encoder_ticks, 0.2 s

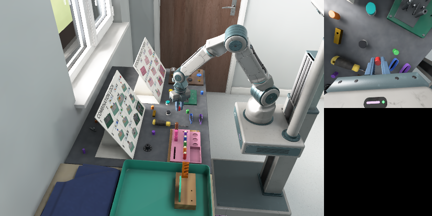R joints -21 30 -31 117 24 39 35, 505 -29 61, 1 0 -100, -87 -50 -1, 17. Torso joints 470. Base. Camera 492 1189 1005, 7 -79 -61, -100 -9 0
1808,2387,1701,3376,2323,2490,2445,17,470,0,0,2048

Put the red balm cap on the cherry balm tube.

1762,2336,1666,3359,2274,2555,2501,0,470,0,0,2048
